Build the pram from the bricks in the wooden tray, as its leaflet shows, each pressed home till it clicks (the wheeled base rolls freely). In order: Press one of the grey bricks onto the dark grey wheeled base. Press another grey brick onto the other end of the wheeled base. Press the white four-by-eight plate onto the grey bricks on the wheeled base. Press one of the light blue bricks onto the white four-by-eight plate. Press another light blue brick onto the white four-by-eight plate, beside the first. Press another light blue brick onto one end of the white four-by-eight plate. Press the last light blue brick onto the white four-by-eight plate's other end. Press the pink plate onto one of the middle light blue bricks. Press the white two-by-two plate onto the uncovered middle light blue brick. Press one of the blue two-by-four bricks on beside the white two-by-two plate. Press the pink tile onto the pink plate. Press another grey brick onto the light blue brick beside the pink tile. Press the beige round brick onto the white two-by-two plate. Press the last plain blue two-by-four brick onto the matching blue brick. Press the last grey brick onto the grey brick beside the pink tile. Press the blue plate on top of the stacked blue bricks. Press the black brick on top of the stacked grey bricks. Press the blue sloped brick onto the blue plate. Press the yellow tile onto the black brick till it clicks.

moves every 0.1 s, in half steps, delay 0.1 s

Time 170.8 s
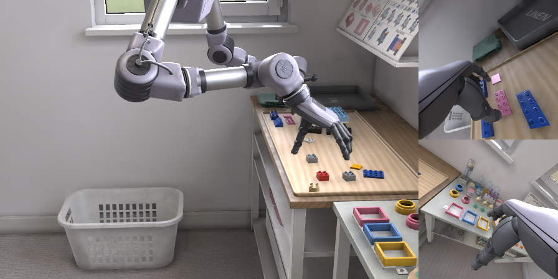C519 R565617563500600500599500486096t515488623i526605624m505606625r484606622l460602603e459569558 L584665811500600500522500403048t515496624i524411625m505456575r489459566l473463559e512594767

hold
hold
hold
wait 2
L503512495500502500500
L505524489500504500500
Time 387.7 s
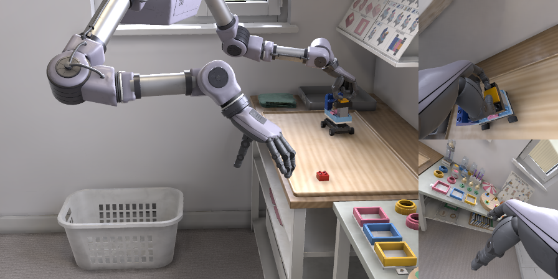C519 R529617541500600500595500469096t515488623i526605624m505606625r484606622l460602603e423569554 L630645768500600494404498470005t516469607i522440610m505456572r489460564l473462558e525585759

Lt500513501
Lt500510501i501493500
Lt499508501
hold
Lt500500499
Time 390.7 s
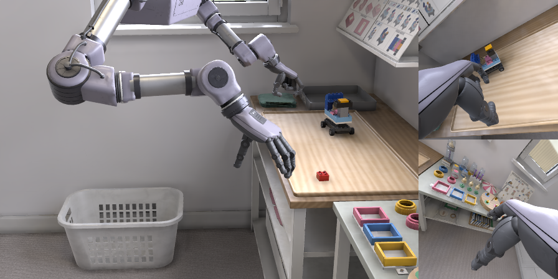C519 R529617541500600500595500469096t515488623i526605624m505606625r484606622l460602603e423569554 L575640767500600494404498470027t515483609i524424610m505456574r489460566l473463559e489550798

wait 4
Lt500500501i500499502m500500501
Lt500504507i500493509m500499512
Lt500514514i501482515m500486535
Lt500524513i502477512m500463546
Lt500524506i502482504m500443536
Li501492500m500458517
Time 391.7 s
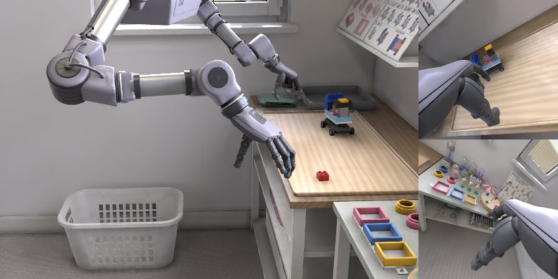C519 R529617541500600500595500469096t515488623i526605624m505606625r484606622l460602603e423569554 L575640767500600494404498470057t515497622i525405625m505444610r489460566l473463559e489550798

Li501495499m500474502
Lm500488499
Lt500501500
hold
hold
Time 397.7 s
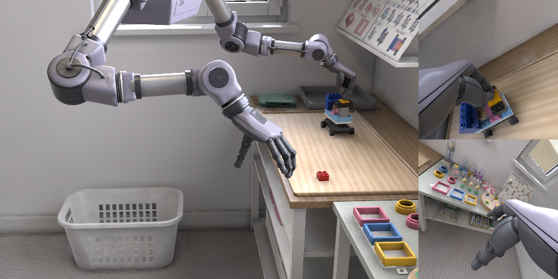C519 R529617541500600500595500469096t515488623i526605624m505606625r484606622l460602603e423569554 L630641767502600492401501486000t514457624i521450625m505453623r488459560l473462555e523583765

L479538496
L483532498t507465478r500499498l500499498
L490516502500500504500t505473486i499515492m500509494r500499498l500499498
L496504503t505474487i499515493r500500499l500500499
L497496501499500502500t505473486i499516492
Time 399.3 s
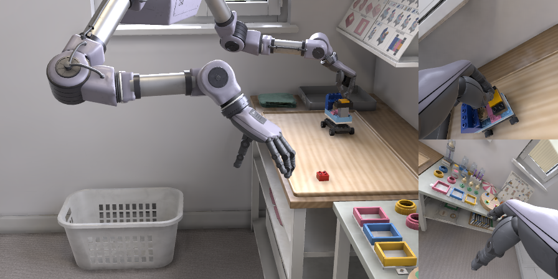C519 R529617541500600500595500469096t515488623i526605624m505606625r484606622l460602603e423569554 L630639767501600491401500486000t515457622i521448626m505452624r488456554l472459549e524582766

L498472513t499544501i504458501m500459502r500503510l501502507
L497468519502500501500t500533500i503472498m500472499r500501508
L496476525i501487497m500483498r500500505l500501505
L495490527504500500500m500494499r500500502
L495496527t501501500i500499499
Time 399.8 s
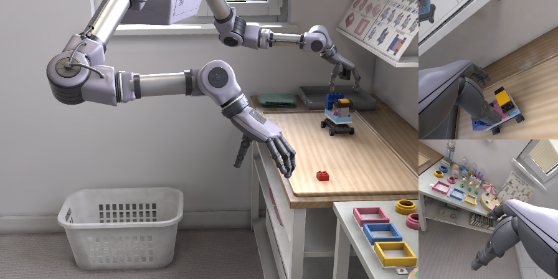C519 R529617541500600500595500469096t515488623i526605624m505606625r484606622l460602603e423569554 L629633772501600493401500486077t514500624i525407626m505408626r489460565l473462558e523578771

L495498527502500501500m500500499l500500501
L496498529504500502500
L494500529t500499500
L494502529503500499500t500499501i500501500
L494502529504500500500
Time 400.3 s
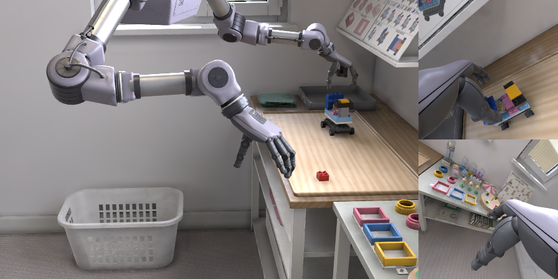C519 R529617541500600500595500469096t515488623i526605624m505606625r484606622l460602603e423569554 L628632779500600495401500486078t515500624i525407626m505407625r489460566l473462559e522575775

L496502529
L497504528504500500500
L494506529
L495510524
L495514522502498501500
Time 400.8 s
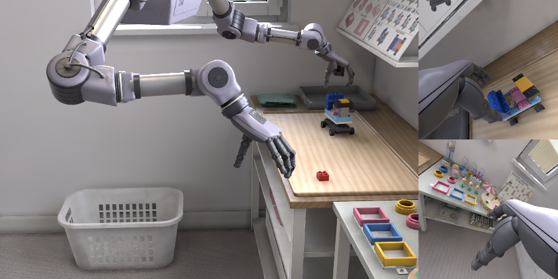C519 R529617541500600500595500469096t515488623i526605624m505606625r484606622l460602603e423569554 L627634787501600499401500486077t515499625i525408626m505407625r489460566l473462559e522573778

L499514515
L499510506502500501500
hold
hold
hold
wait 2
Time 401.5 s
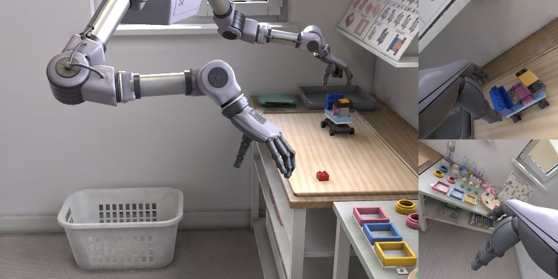C519 R529617541500600500595500469096t515488623i526605624m505606625r484606622l460602603e423569554 L626636790500600500401500486077t515499625i525408626m505407625r489460566l473462559e522573777

L500512500
L500524500
L501532498
L500532500
L500530500
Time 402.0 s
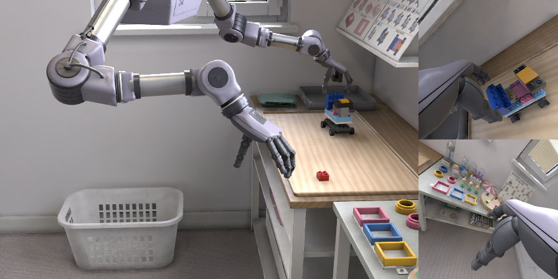C519 R529617541500600500595500469096t515488623i526605624m505606625r484606622l460602603e423569554 L626641790500600500401500486077t515499625i525408626m505407625r489460566l473462559e523575774

L500520500
L500512500
hold
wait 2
Lt500498500i500503500m500503500
Lt500497500i500504500m500505500
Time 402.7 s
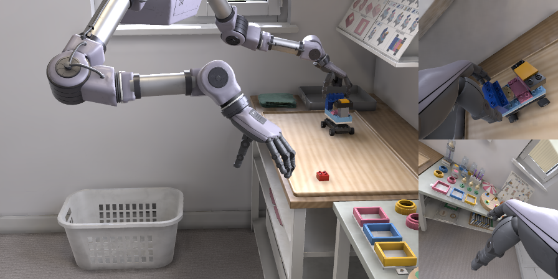C519 R529617541500600500595500469096t515488623i526605624m505606625r484606622l460602603e423569554 L626645790500600500401500486077t515499625i525408626m505407625r489460566l473462559e525577771

Li500504500m500505500
Lt500497500i500504500m500505500
Lt500497500i500504500m500505500
Lt500497500i500504500m500505500
Lt500497500i500504500m500505500
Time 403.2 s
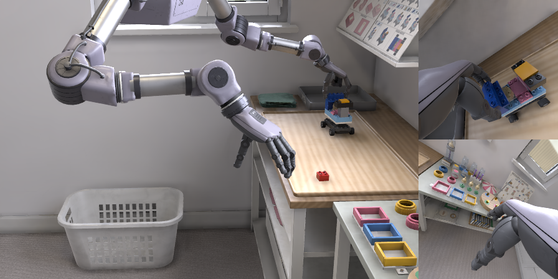C519 R529617541500600500595500469096t515488623i526605624m505606625r484606622l460602603e423569554 L626645790500600500401500486065t515495625i524414626m505415625r489460566l473462559e525577771

Lt500497500i500505500m500505500
Lt500501500i500505500m500500499
Lt500500499i500500499m500501500
Lt501483499i500506499m500508498r500500499l500500499
Lt502466495i499514498m500516497r500500497l500500497
Lt503456490i498521497m500521494
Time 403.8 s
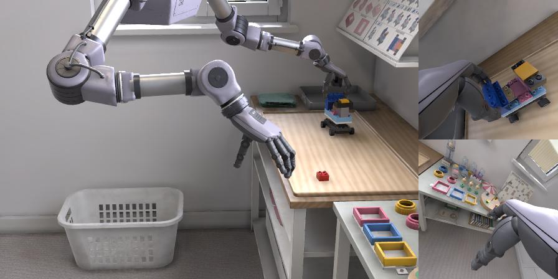C519 R529617541500600500595500469096t515488623i526605624m505606625r484606622l460602603e423569554 L626645790500600500401500486060t515493624i524418625m505418625r489460566l473462559e525577771

Lr500500497
Lt504456489i498523496m500523494r500500497l500500498
Ll500500498
Lr500500497l500500498
Lt504456488m500523493l500499498
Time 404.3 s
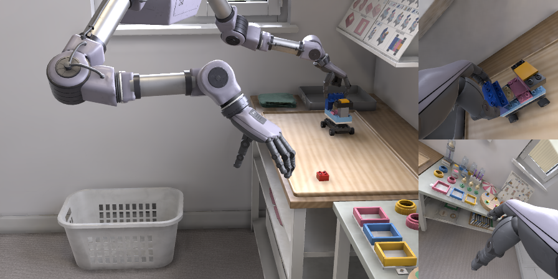C519 R529617541500600500595500469096t515488623i526605624m505606625r484606622l460602603e423569554 L626645790500600500401500486057t514491624i524419625m505419625r489460561l473462555e525577771

Lr500499497l500499498
L498502499
L496508498r500499498l500499498
L495514497
L491518495
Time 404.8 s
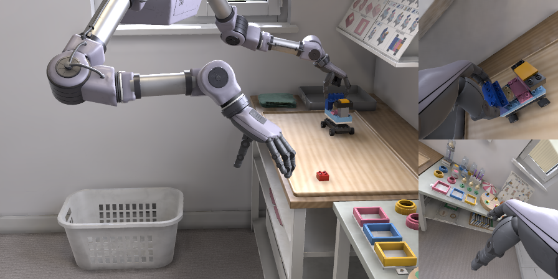C519 R529617541500600500595500469096t515488623i526605624m505606625r484606622l460602603e423569554 L626645790500600500401500486057t514491624i524419625m505419625r488459557l472461552e524577771

L489522495499500502500r500499499l500499499
L487528495
L487530495
hold
L488522496
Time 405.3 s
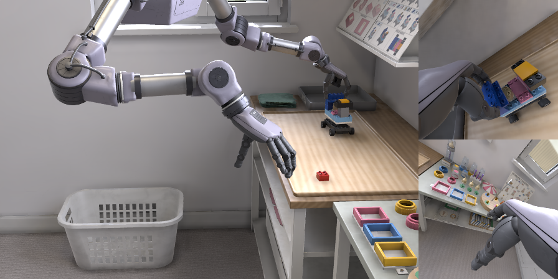C519 R529617541500600500595500469096t515488623i526605624m505606625r484606622l460602603e423569554 L626646790501600500401501486057t514492624i524420625m505420625r488458556l472460551e524578771

L494510499
L497502501
L497500501500500500500
L499498502
hold
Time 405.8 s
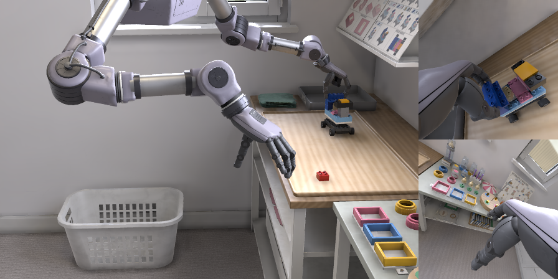C519 R529617541500600500595500469096t515488623i526605624m505606625r484606622l460602603e423569554 L626645790500600500401500486057t514492624i524420625m505419625r488458556l472460551e525577771

hold
hold
hold
Lt503465494i499517498m500517496
Lt501488499i500506499m500506499
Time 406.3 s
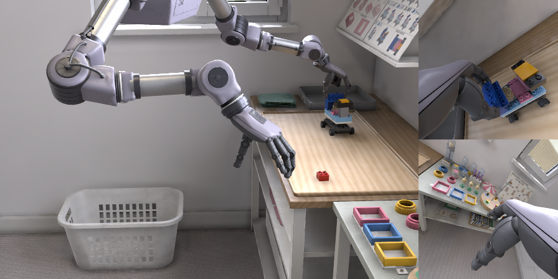C519 R529617541500600500595500469096t515488623i526605624m505606625r484606622l460602603e423569554 L626645790500600500401500486057t514492624i524420625m505419625r488458556l472460551e524577771

Lt500501500i500499500m500501500
Lm500499500
Li500499500
Lt500499500i500499500m500499500
Lt500502500i500497500m500497500
Lt500505500i501494500m500493500r500501503l500501502
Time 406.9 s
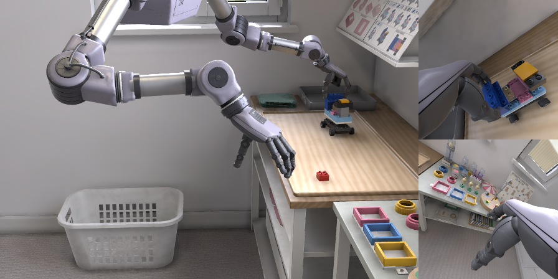C519 R529617541500600500595500469096t515488623i526605624m505606625r484606622l460602603e423569554 L626645790500600500401500486062t515495624i524417625m505417625r488458556l472460551e524577771

Lt500507500i501491500m500491500r500502506l500501504
Lt500504500i501492500m500492500r500503506l500501504
Lt500501500i500496500m500496500r500501506l500501505
Lt501499500m500499500r500500504l500501504
Lr500500503l500501504
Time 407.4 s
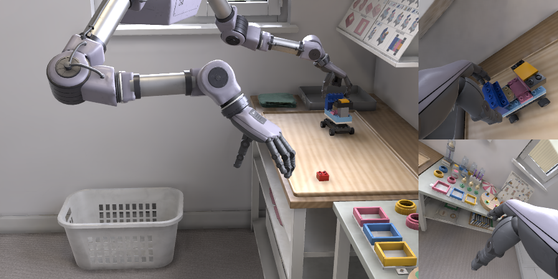C519 R529617541500600500595500469096t515488623i526605624m505606625r484606622l460602603e423569554 L626645790500600500401500486078t514500624i525407625m505407625r489460563l473461556e525577771

Lt500499500r500500502
hold
L500498500
L500494500
L500476500
L498460495
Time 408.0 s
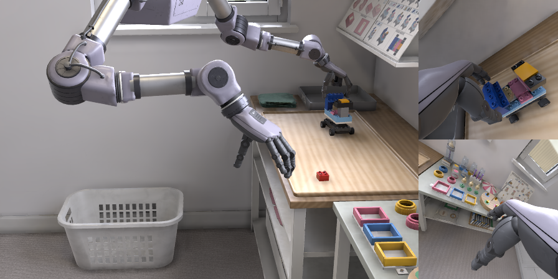C519 R529617541500600500595500469096t515488623i526605624m505606625r484606622l460602603e423569554 L626644790500600500401500486077t515499624i525407625m505407625r489460566l473462559e524577772

L495456466
L489462434
L478474410
L467486405
L452492409
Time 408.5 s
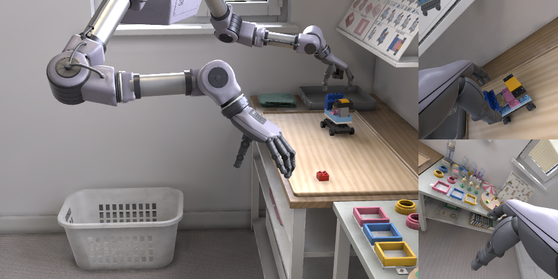C519 R529617541500600500595500469096t515488623i526605624m505606625r484606622l460602603e423569554 L624634778500600500401500486077t515499624i525407625m505407625r489460566l473462560e518576776

L438496424
L421502449
L406506473
L401510501
L401514522
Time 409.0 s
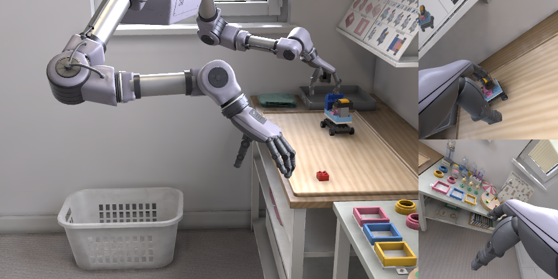C519 R529617541500600500595500469096t515488623i526605624m505606625r484606622l460602603e423569554 L605634760500600501401500485077t515499624i525407625m505407625r489460566l473462560e502577780

L412518532
L424520535
L447522529
L468522520
L485514508
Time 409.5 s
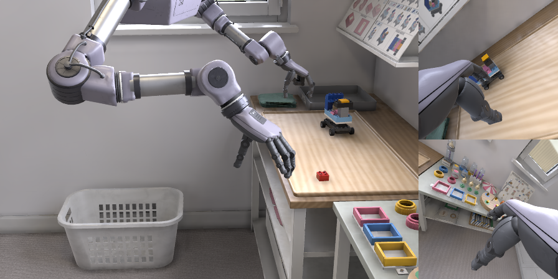C519 R529617541500600500595500469096t515488623i526605624m505606625r484606622l460602603e423569554 L584638768500600500401500486077t515499624i525407625m505407625r489460566l473462560e492554796

hold
hold
hold
hold
hold
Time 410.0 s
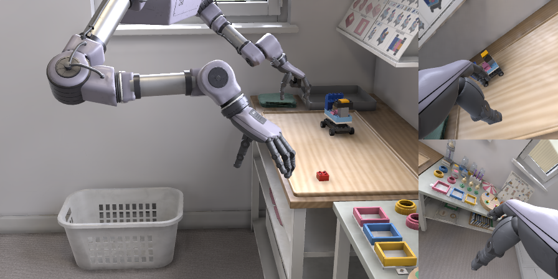C519 R529617541500600500595500469096t515488623i526605624m505606625r484606622l460602603e423569554 L582640769500600500401500486077t515499624i525407625m505407625r489460566l473462560e491554796

hold
hold
hold
hold
hold
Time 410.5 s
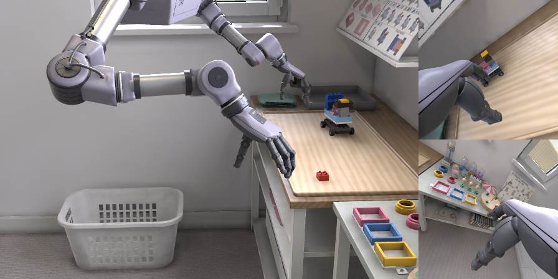C519 R529617541500600500595500469096t515488623i526605624m505606625r484606622l460602603e423569554 L582640769500600500401500486077t515499624i525407625m505407625r489460566l473462560e492553796

done
